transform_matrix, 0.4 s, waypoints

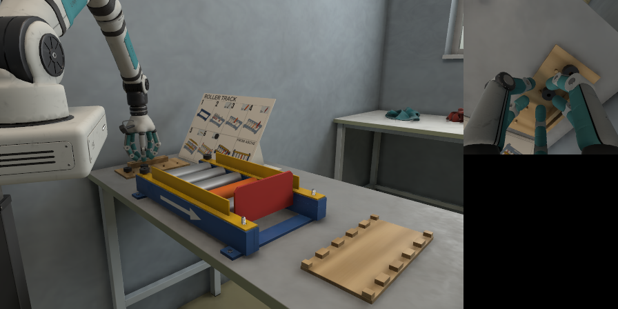R 240 581 70, 1 2 -100, -6 100 2, 38, tips 0 -27 147, 25 -8 146, 16 22 146, -16 22 146, -26 -8 146. Base. Camera 251 -632 378, 25 94 -26, 97 -26 -2
matrix: -0.998 -0.056 0.013 0.240 -0.056 0.998 0.018 0.581 -0.014 0.017 -1.000 0.070; gripper: 0.038; thumb: 0.000 -0.027 0.147; index: 0.025 -0.008 0.146; middle: 0.016 0.022 0.146; ring: -0.016 0.022 0.146; little: -0.026 -0.008 0.146
base: 0.000 0.000 0.000

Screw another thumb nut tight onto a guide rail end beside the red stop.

matrix: -0.919 -0.395 0.001 0.239 -0.395 0.919 0.006 0.613 -0.003 0.005 -1.000 0.059; thumb: 0.000 -0.027 0.146; index: 0.025 -0.009 0.146; middle: 0.017 0.022 0.146; little: -0.026 -0.008 0.147
